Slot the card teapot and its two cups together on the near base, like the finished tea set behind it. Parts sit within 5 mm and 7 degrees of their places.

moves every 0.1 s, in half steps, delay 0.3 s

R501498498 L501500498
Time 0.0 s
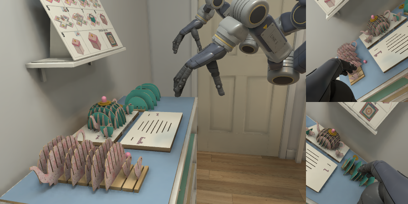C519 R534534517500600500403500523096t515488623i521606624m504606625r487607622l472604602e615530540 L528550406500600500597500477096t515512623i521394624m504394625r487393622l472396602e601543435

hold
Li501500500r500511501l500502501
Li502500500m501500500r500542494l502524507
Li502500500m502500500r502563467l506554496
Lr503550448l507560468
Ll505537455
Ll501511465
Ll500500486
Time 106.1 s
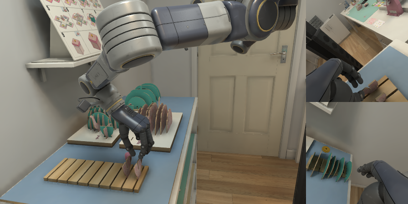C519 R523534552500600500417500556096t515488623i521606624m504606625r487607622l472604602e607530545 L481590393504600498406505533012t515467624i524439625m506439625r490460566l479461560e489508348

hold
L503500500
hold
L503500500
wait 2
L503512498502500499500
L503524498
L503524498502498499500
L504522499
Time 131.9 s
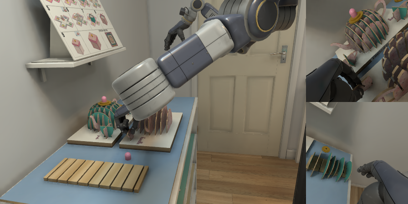C519 R523534552500600500417500556096t515488623i521606624m504606625r487607622l472604602e607530545 L471596442504600502591497459003t515461623i519442624m505444623r490460566l479461560e493532352

Li501501501
Li501501500m499501500
Lm499500501
hold
hold
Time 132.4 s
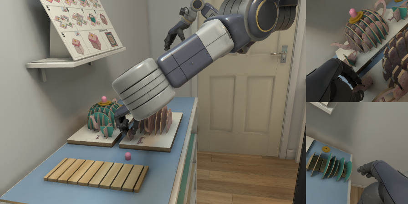C519 R523534552500600500417500556096t515488623i521606624m504606625r487607622l472604602e607530545 L471596442504600502591497459010t514466624i520440625m505441624r490460566l479461560e493532352

Li500500501
Ri501500500r500492501l500499501
Ri502500500m501500500r500462496l502480507
Rm502500500r502438471l505448498
Ri502500500m502500500r502448450l507438471
Rr503475452l505460452
hold
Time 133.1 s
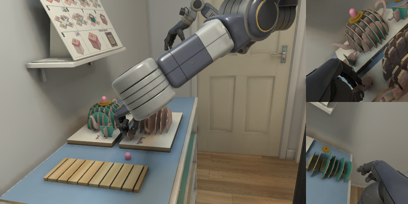C519 R523534552500600500417500556096t515488623i523605624m505606625r487579621l473591608e607530545 L471596442504600502591497459009t514466624i521441626m504441625r490460566l479461560e493532352

Rl500501483
Rl500501497
R504500495500494500500t500508501i500489501m500492500r500500499l500500498 L502488499t501509501i503491500m502491500
R510504490500482500500t500512501i500485501m500488500 L500464497t501517501i503483500m503483500e492478496
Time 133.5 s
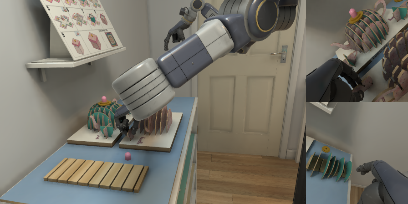C519 R523534552500600500417500556096t515488623i524605624m506606625r490540568l478538563e607530545 L471596442504600502591497459009t514466624i521441626m504441625r490460566l479461560e493532352

R519508483500468500500t500512501i500487500m500488500 L495440484500504500500t501524500i502477500m502476500e493456480
R526510475500456500500t500512500i500489500m500488500 L491422462500510500500t500526500i501475500m501474500e504438456
R530512470500448500500t500513500i500488500m500488500 L483418442501516502500t500527499i500474499m500474499e523428435
R532512466500444500500t500512500i500488500m500488500 L477424427500520503500t500523498i500481499m500478500
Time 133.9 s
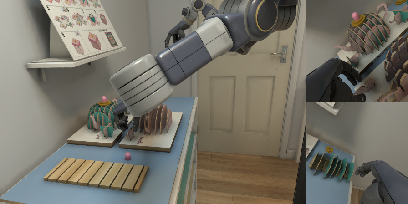C519 R525535550500600500412500548082t515497624i524592626m506597625r490540566l478539560e608531545 L470591442504600502591497459033t515477625i524429626m506429626r490460566l479461560e492530352

R532514466500442500500t500512500i500488500m500488500 L472430418498522501500
R531514468500442500500t500511500i500488500m500488500 L473434415498524501500i500494499m500494500
R530514470498444501500t500510500i500488500m500488500e515512491 L473438420500524503500
R529514472498446501500t500509500i500488500m500488500 L474442427500522503500
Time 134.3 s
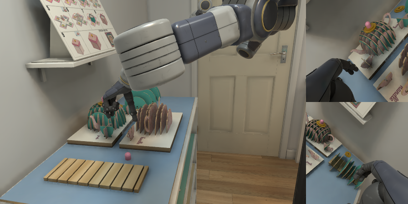C519 R531537544500600500400500510053t515512624i524578625m506582625r490540566l478539560e614536542 L466574429502600501585498448096t515509624i524398625m506397626r490460566l479461560e497515338

R526512475500454500500t500510500i500494500m500488500 L479450440501518502500
R520510480500464500500t500510500i500496500m500494500 L486464455500514500500
R511506489500478500500t500504500m500496500 L492478470500508500500e521486489
R505502496t500504500 Le508492497
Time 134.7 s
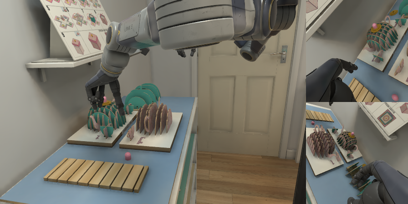C519 R537541538500600500405500469025t515524625i524563626m506566626r490540566l478539560e618540540 L459561412500600500576500434096t515512623i524395625m506394626r490460566l479461560e512500325

Rt500503499i499497499m500497499r500501499 L502498496
Rt500502500i500499500m500499500
hold
Ri500501500m500501500
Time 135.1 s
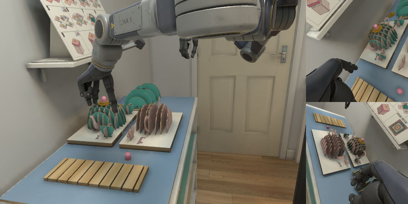C519 R539542535499600500410500456014t515532625i524561626m506561626r490540566l478539560e618541539 L458557407500600501572500431096t515512623i524395625m506394626r490460566l479461560e517497322

R503498498r500500501
R506498498
L502500499
hold
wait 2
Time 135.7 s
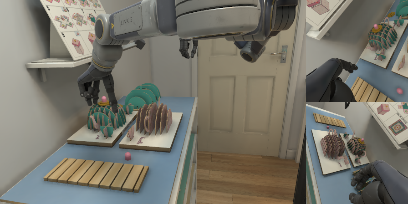C519 R539542535500600500410500456012t515533625i524560625m506560625r490541566l478539560e618541539 L458557407500600500572500431096t515512623i524395625m506394626r490460566l479461560e518497322

B500497505
B500493515
B499488526
B499483536
B499479545
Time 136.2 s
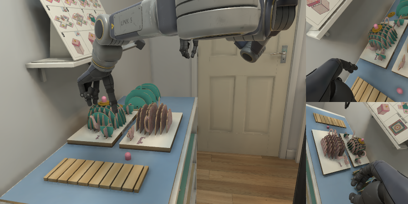C519 R539542535500600500410500456012t515533625i524560625m506561625r490541566l478539560e618541540 L458557406501600501573500431096t515512623i524395625m506394626r490460566l479461560e518497321

B499475554
B499471561
B499468567
B499466572
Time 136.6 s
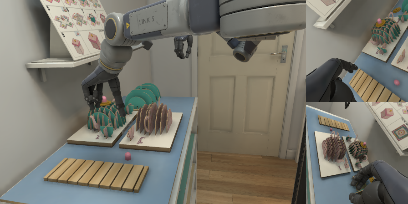C519 R531542534500600500415500447012t515533625i524560625m506561625r490541566l478539560e609541547 L464557397500600501579500439096t515512623i524395625m506394626r490460566l479461560e533497319

B499465576
B499464578
B499464579
B500464578
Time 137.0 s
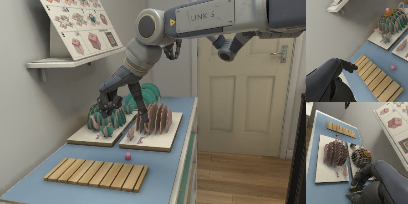C519 R517542530500600500428500431012t515533625i524560625m506561625r490541566l478539560e591541558 L479557382500600501590500456096t515512623i524395625m506394626r490460566l479461560e562497320

B500465575
B499467571
B499469566
B499472559
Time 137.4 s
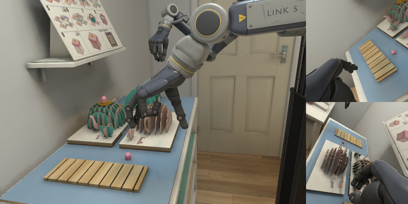C519 R502542521500600500446500416012t515533625i524560625m506561625r490541566l478539560e567541566 L501557368500600501598500479096t515512623i524395625m506394626r490460566l479461560e596497328

B499476551
B499480543
B499484534
B499489524
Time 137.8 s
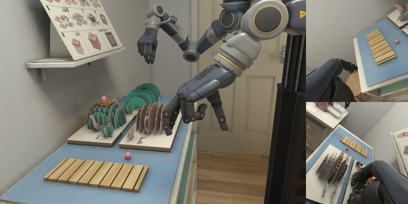C519 R491542511500600500465500406012t515533625i524560625m506561625r490541566l478539560e545541568 L521557361500600501600500499096t515512623i524395625m506394626r490460566l479461560e622497341

B499495513
hold
hold
hold
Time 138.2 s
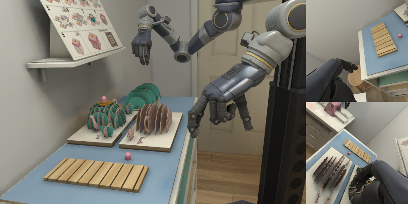C519 R486542505500600500475500403012t515533625i524560625m506561625r490541566l478539560e534541567 L532557359500600501599500510096t515512623i524395625m506394626r490460566l479461560e635497350

hold
hold
R502508521
R500516539500498500500
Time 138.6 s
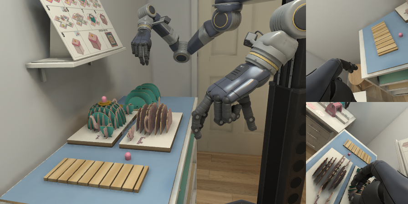C519 R486542504500600500476500403012t515533625i524560625m506561625r490541566l478539560e533541567 L533557359500600501599500511096t515512623i524395625m506394626r490460566l479461560e636497350

R499522549e529508519
R498526555500498500500e534496530
R497532567500496500500e539498529
R495536579500496500500e538508521
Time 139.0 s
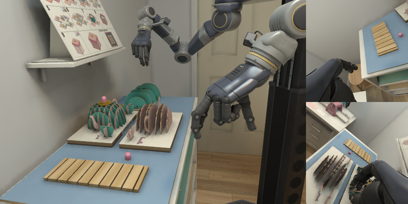C519 R486544508500600500476500403012t515533625i524560625m506561625r490541566l478539560e536542568 L533557359500600501599500511096t515512623i524395625m506394626r490460566l479461560e636497350

R495540587500496500500e538512515
R496544591500496500500e538500523
R496544591500496500500e537488529
R496542593502496500500e528490521
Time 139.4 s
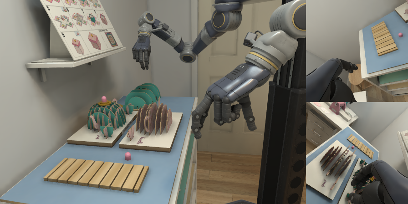C519 R485551522500600500479500402012t515533625i524560625m506561625r490541566l478539560e544543574 L533557359500600501599500511096t515512623i524395625m506394626r490460566l479461560e636497350

R494542593502496500500e518494512
R494544591500496500500e512494509
R494544591500496500500e506490510
R495542589502496500500e500486508
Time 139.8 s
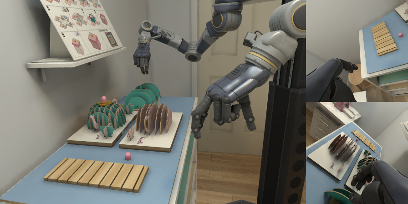C519 R483560542500600500481500402012t515533625i524560625m506561625r490541566l478539560e552542578 L533557359500600501599500511096t515512623i524395625m506394626r490460566l479461560e636497350

R497542587502496500500e494484507
R497542579502496500500e490484506
R498540555502496500500e489490502
R500536529e494498499
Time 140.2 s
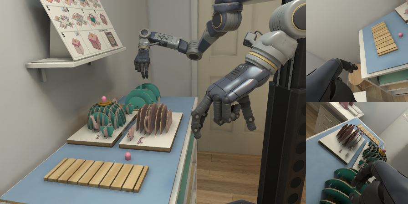C519 R482570562500600499484499401012t515533625i524560625m506561625r490541566l478539560e554540580 L533557359500600501599500511096t515512623i524395625m506394626r490460566l479461560e636497350

R500520510
R502506500
hold
hold
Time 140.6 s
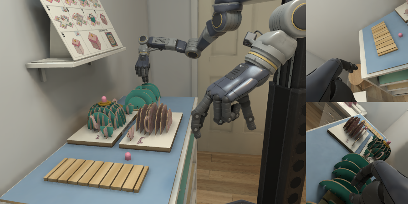C519 R481579575501600500487500401012t515533625i524560625m506561625r490541566l478539560e552538581 L533557359500600501599500511096t515512623i524395625m506394626r490460566l479461560e636497350

hold
hold
hold
R500498498
